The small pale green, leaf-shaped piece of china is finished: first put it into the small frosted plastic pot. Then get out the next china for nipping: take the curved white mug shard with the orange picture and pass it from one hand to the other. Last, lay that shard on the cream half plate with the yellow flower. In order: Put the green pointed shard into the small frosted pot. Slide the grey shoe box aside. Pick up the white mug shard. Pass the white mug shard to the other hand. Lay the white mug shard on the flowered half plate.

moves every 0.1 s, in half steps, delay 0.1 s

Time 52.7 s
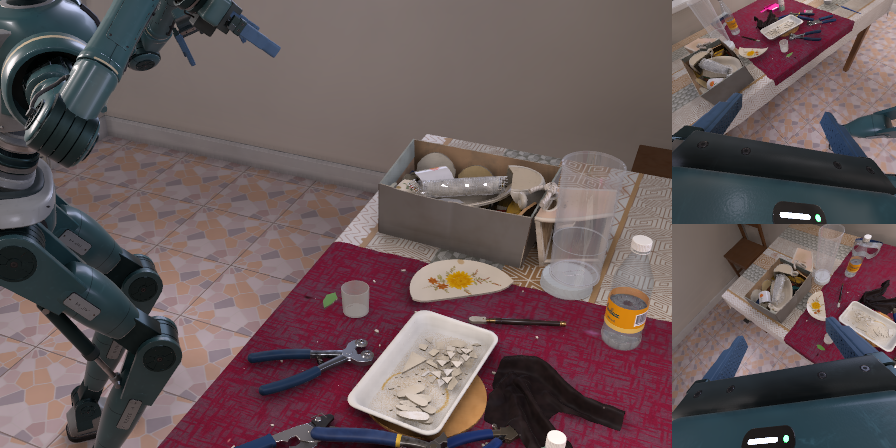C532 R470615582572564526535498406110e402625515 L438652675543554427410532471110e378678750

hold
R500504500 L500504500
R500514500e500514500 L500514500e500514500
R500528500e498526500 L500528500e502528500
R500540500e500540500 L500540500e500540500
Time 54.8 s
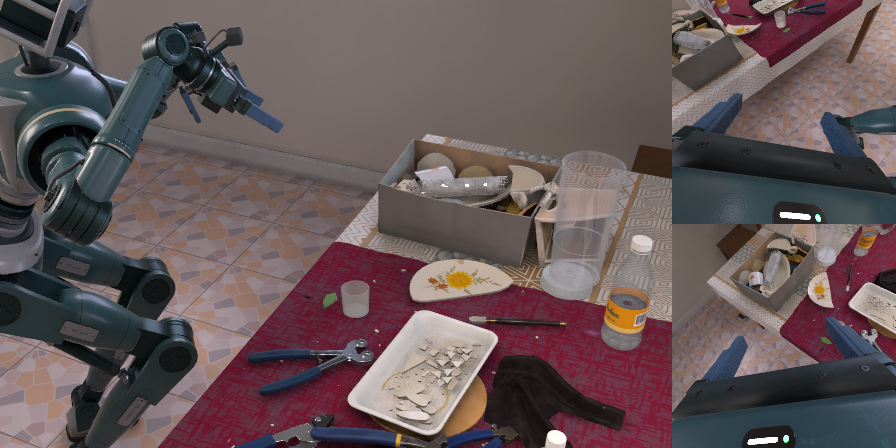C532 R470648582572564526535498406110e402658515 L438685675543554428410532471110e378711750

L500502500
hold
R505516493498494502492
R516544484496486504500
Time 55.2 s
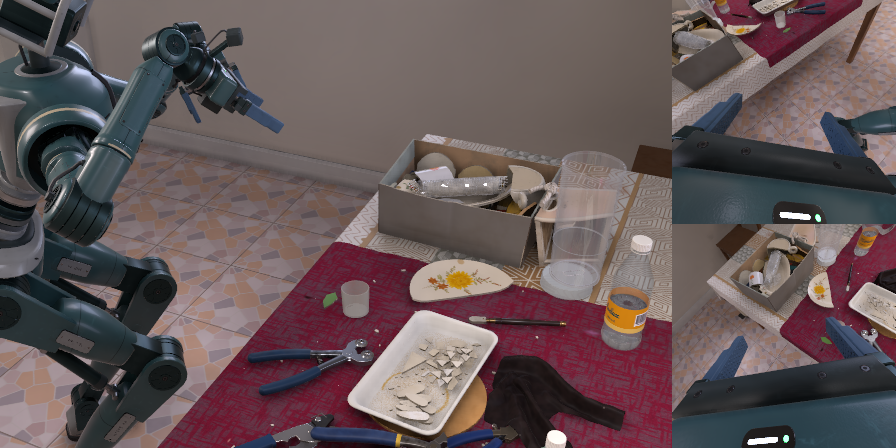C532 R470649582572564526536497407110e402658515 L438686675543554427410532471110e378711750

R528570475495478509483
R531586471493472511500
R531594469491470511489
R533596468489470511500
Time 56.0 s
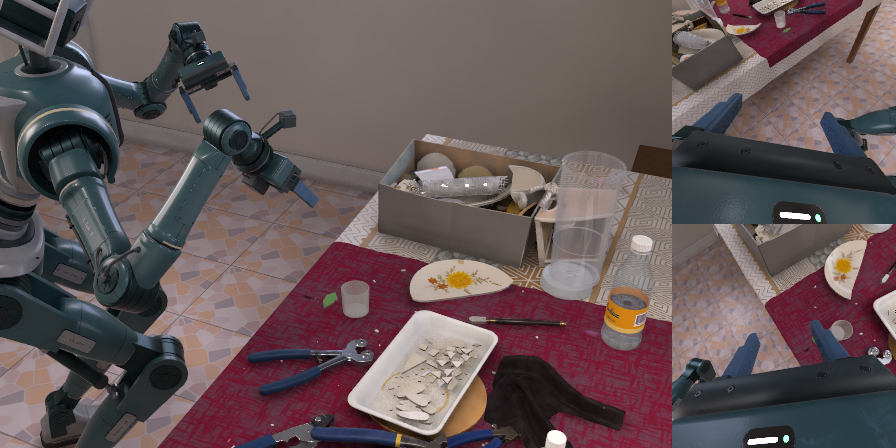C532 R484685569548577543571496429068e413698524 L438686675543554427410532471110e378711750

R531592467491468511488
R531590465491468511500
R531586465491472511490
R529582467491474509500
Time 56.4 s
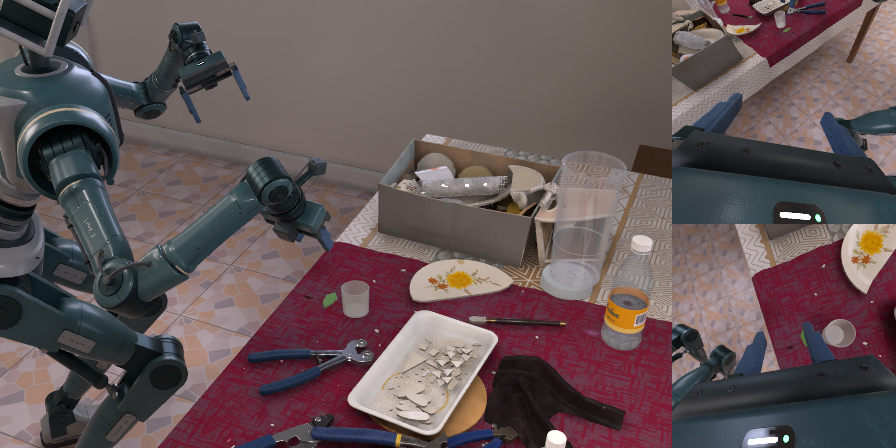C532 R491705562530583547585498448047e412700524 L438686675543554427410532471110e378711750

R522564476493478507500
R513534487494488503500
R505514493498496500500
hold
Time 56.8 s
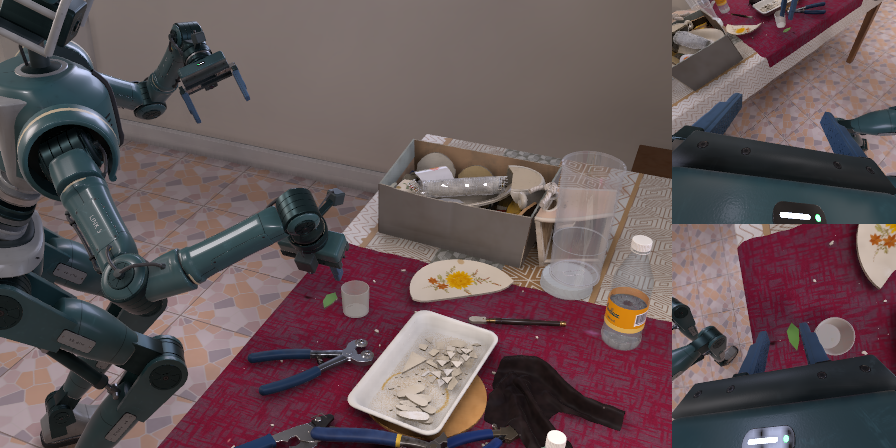C532 R495716557520586546592500460043e415699526 L438686675543554427410532471110e378711750

R502502500500500500497
R500500500498500500497
R500500500
hold
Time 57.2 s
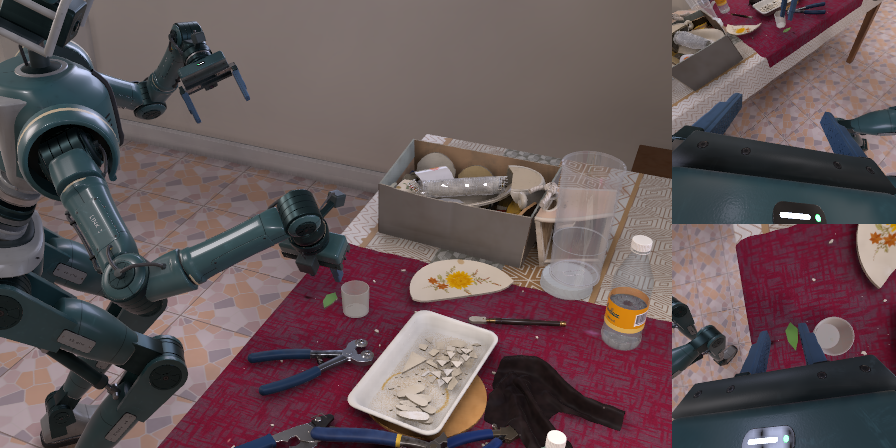C532 R495716557520587546592500460040e415699526 L438686675543554427410532471110e378711750

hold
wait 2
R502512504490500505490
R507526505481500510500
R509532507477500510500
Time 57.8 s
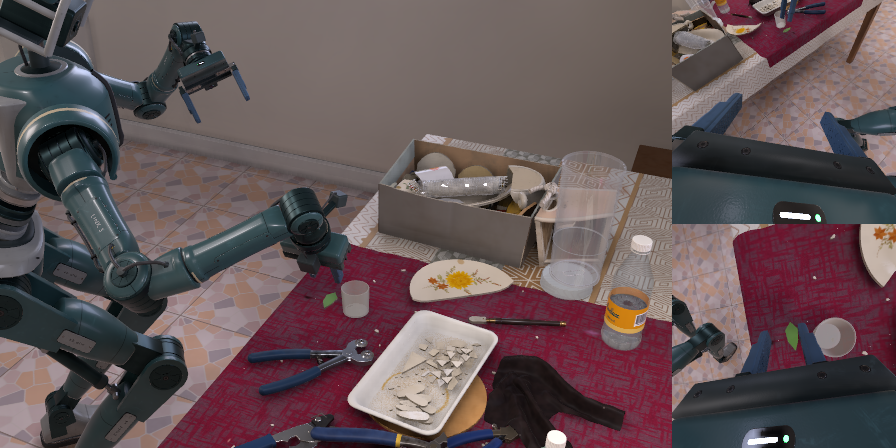C532 R496718558518589541592500460034e416698526 L438686675543554427410532471110e378711750

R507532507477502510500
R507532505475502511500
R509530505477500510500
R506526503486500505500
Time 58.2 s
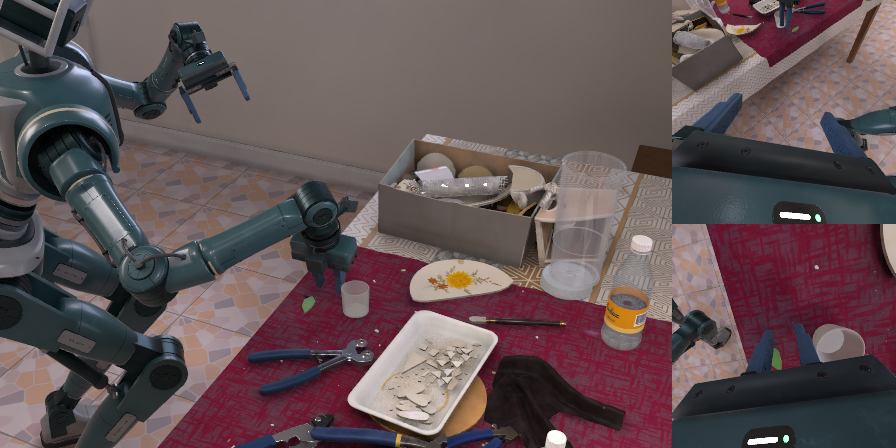C532 R497725559511596524591500459030e422698530 L438686675543554427410532471110e378711750

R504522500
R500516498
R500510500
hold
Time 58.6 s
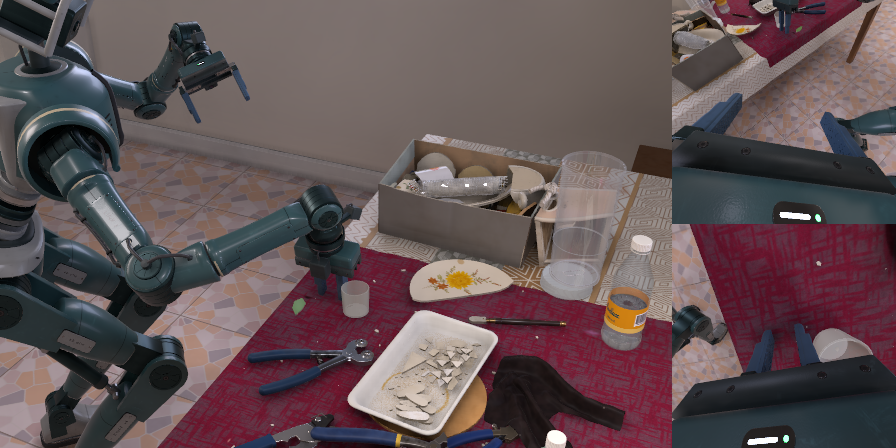C532 R498729559510597521591500459030e423699531 L438686675543554427410532471110e378711750

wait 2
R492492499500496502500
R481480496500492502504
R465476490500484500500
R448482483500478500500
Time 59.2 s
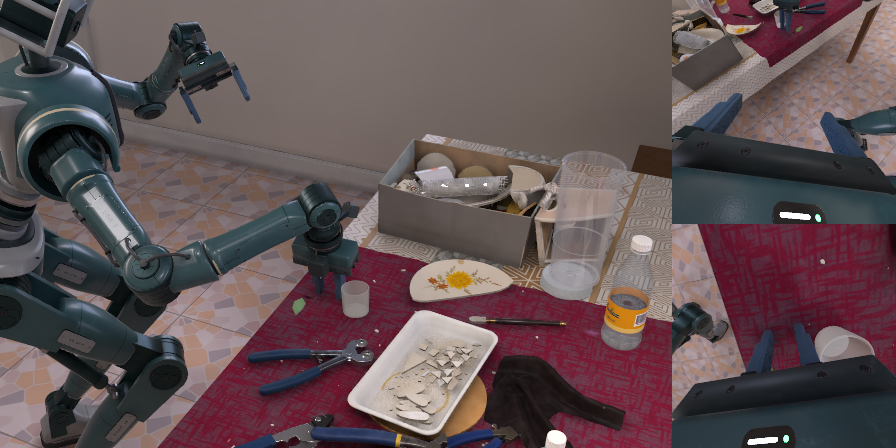C532 R496727559508597521592500462030e422698530 L438686675543554427410532471110e378711750

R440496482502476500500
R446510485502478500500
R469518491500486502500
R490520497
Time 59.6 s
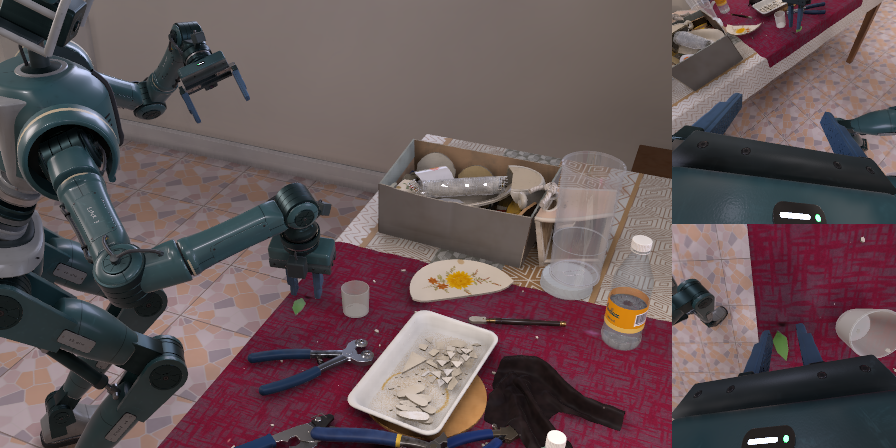C532 R485726555506597522597500477034e412692521 L438686675543554427410532471110e378711750

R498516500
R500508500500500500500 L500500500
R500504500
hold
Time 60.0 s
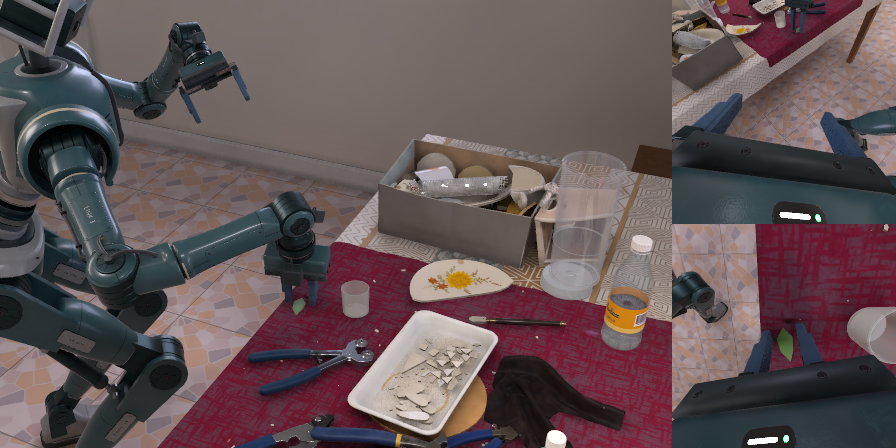C532 R483729555504597522598500480034e411692521 L438686675543554427410532471110e378711750

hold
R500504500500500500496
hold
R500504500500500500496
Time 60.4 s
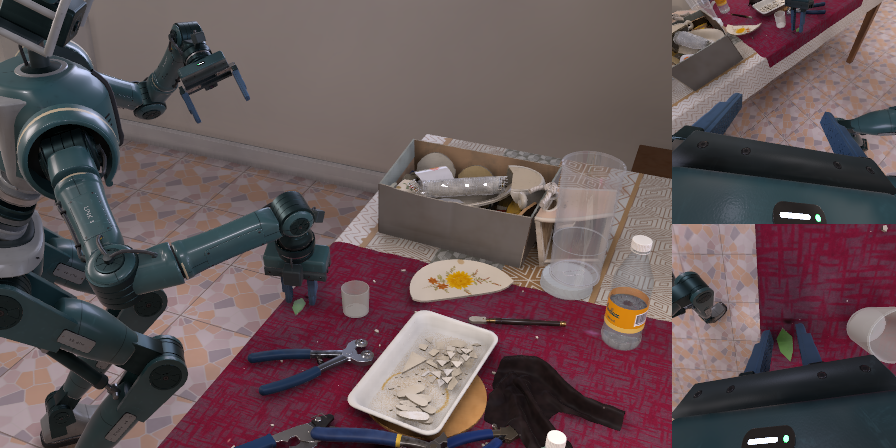C532 R484729555505597522598499480030e411692520 L438686675543554427410532471110e378711750

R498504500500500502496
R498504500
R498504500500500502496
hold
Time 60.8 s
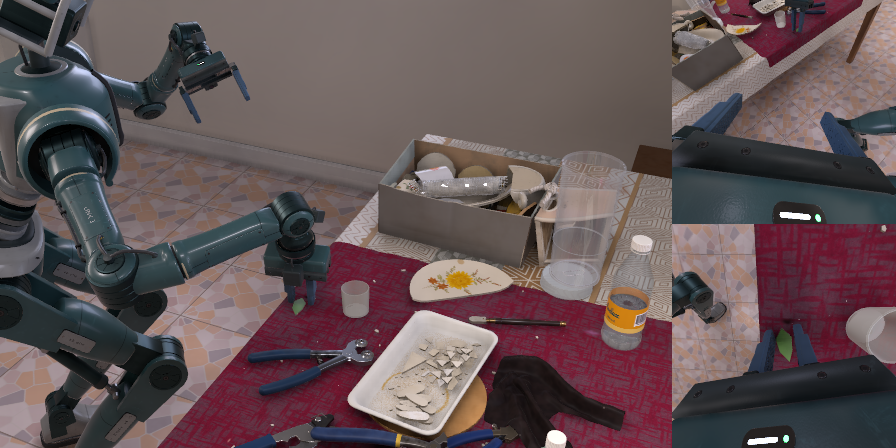C532 R484729555505597522598499480023e411692520 L438686675543554427410532471110e378711750

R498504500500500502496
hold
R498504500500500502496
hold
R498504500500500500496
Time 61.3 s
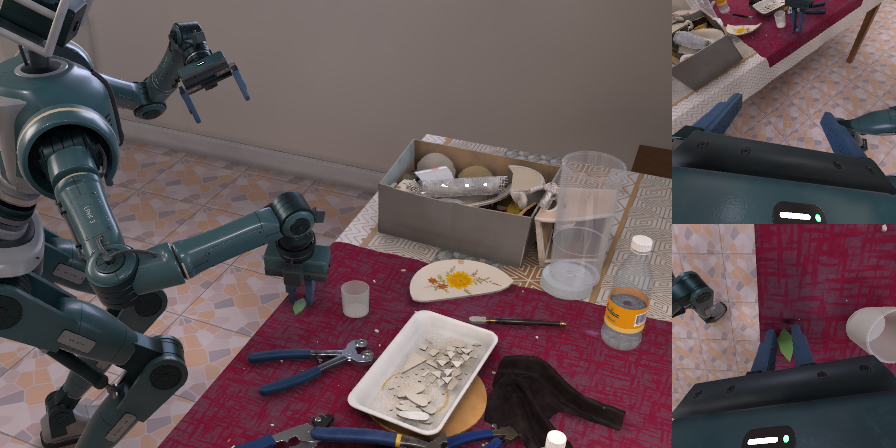C532 R484729555505597522598500480021e411692521 L438686675543554427410532471110e378711750

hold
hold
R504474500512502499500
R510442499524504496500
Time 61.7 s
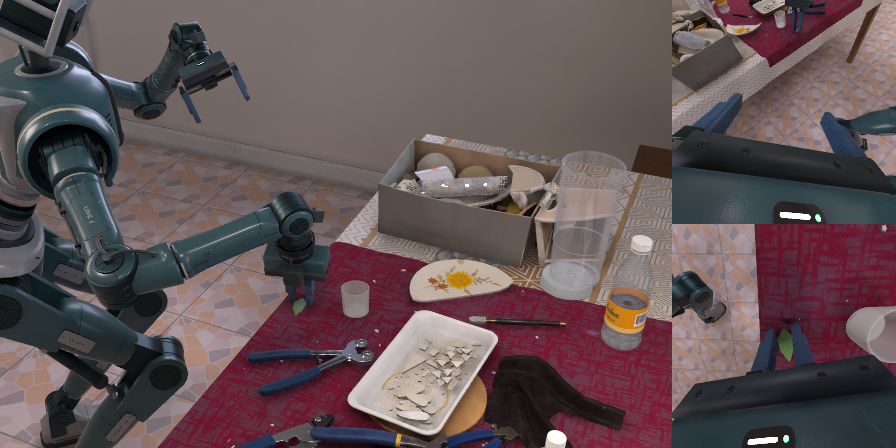C532 R484729555505597523598500480021e411692520 L438686675543554427410532471110e378711750

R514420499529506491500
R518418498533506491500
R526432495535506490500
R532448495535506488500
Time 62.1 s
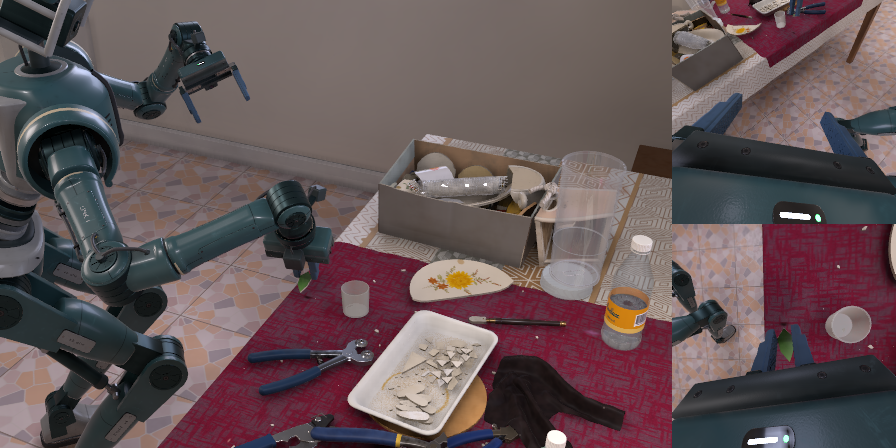C532 R487712554512589544597499475021e410690520 L438686675543554427410532471110e378711750

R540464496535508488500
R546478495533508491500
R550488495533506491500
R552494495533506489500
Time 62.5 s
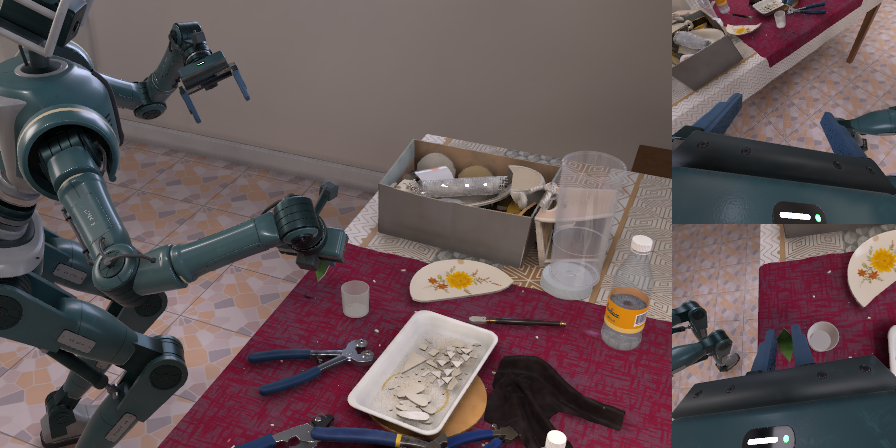C532 R496705553521573565595499470021e414692522 L438686675543554427410532471110e378711750

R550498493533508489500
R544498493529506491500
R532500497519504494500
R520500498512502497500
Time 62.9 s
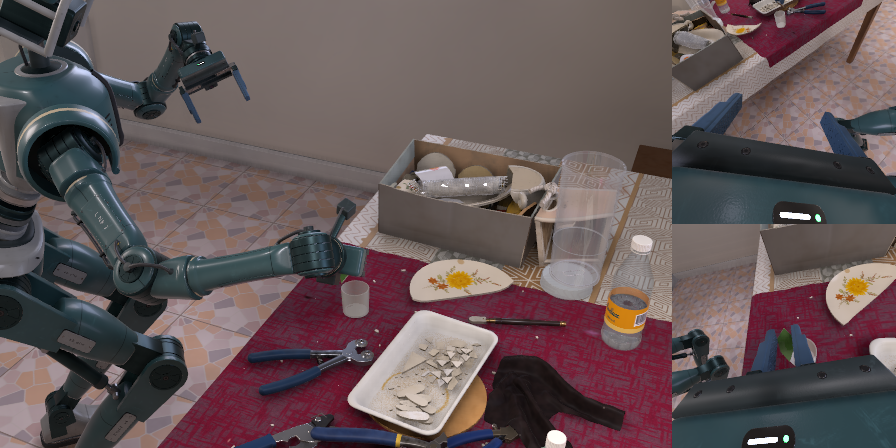C532 R506704552528555579594500466021e420696528 L438686675543554427410532471110e378711750

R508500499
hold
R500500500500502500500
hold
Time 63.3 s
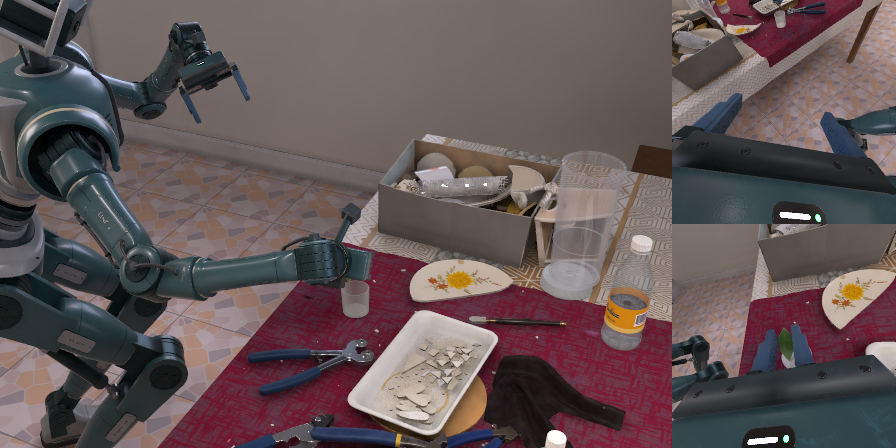C532 R507704552529552580594500465021e422697530 L438686675543554427410532471110e378711750

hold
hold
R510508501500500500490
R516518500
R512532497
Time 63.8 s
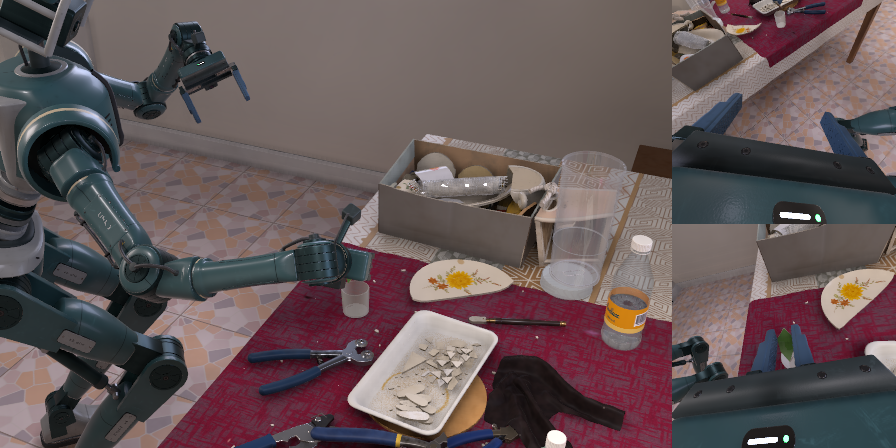C532 R508705552530551580594500465021e423697530 L438686675543554427410532471110e378711750

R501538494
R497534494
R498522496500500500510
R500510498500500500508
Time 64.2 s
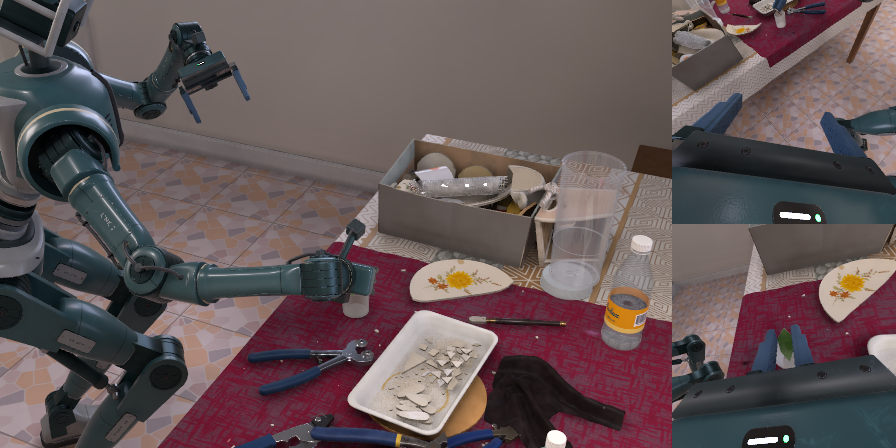C532 R509712551530551580594500465021e423698531 L438686675543554427410532471110e378711750

hold
hold
hold
R500500500
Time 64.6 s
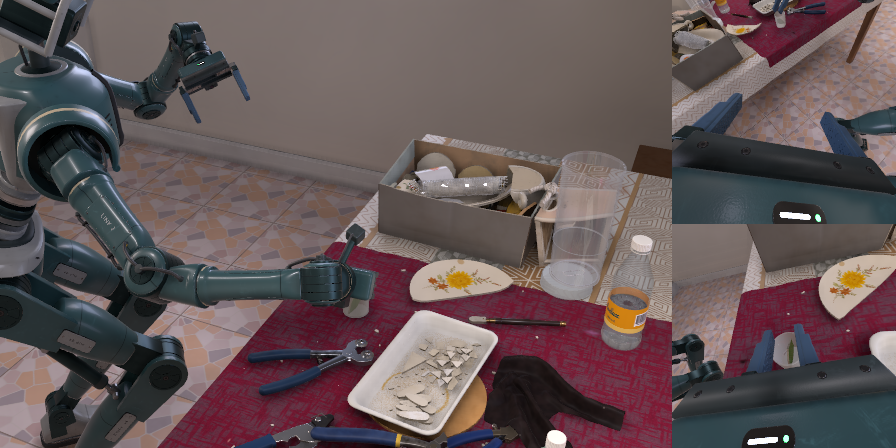C532 R509713550530551580594500465029e423699531 L438686675543554427410532471110e378711750

hold
hold
hold
R503474514496500500500
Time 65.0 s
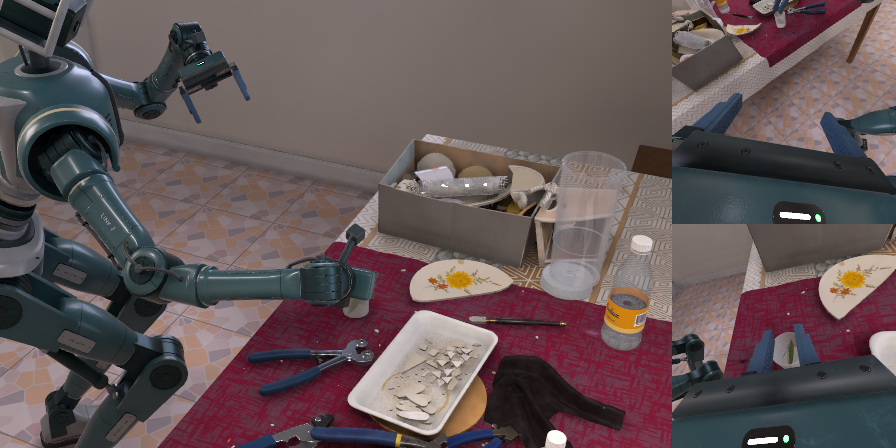C532 R509713550530551580594500465029e423699531 L438686675543554427410532471110e378711750

R507446527490502501500
R510426539488502501500
R513426549488502503500e523480512
R517438563486502503500
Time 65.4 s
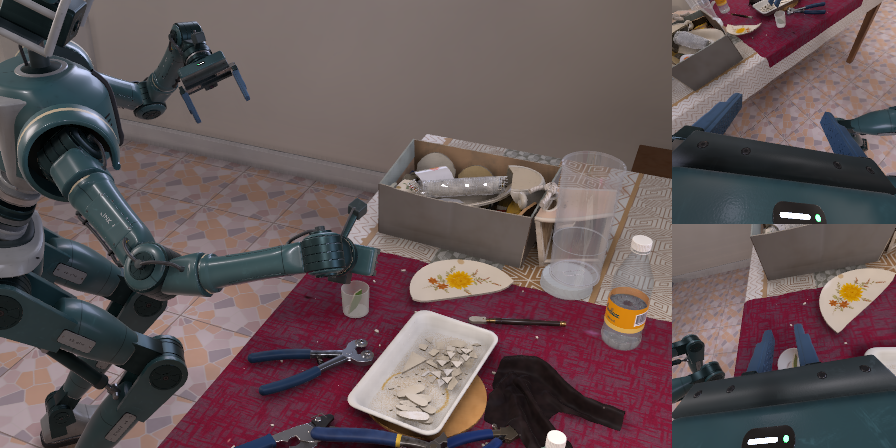C532 R511704556530556577593499464029e425696531 L438686675543554427410532471110e378711750

R520454578486502501500
R521472586488502501500
R522484592488502501500
R522492594488502501500
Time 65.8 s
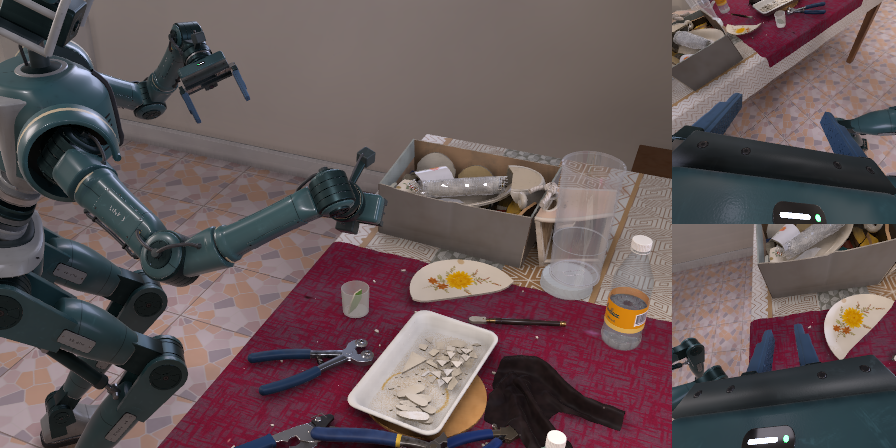C532 R514693572530564571593497463029e431693536 L438686675543554427410532471110e378711750

R524498594490502501500
R524502592492502501500
R522506594490502501500
R522508594490502501500
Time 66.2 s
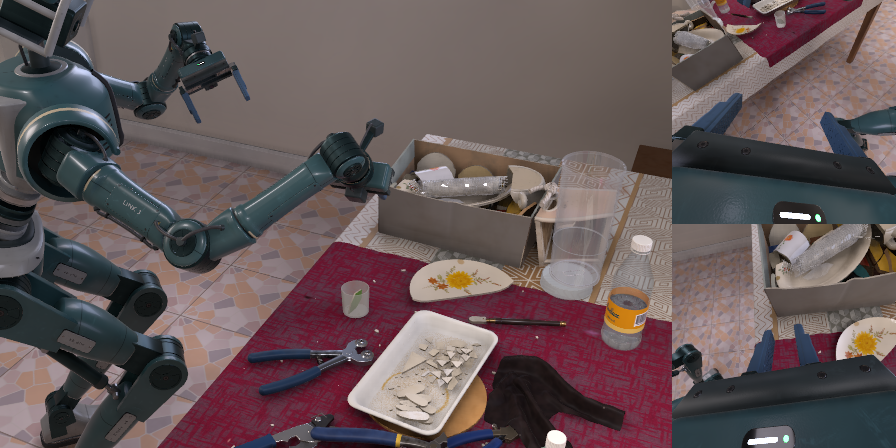C532 R519693592530570565592495462029e439693545 L438686675543554428410532471110e378711750

R522508594490502501500e537498563
R522508592492502501500e535496567
R522508594492500501500
R521508586490502501500
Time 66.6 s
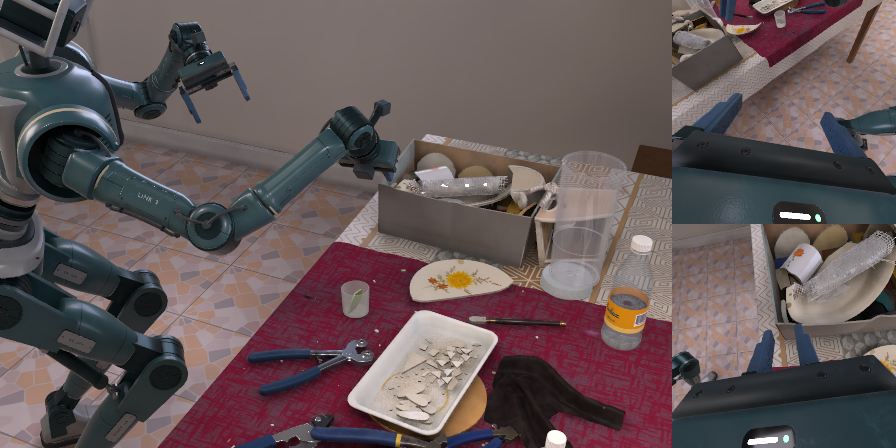C532 R524694613530575559592494461029e447692559 L438686675543554428410532471110e378711750

R518506577492502501500
R511504551496502500500
R507502525498500500500
R503500510
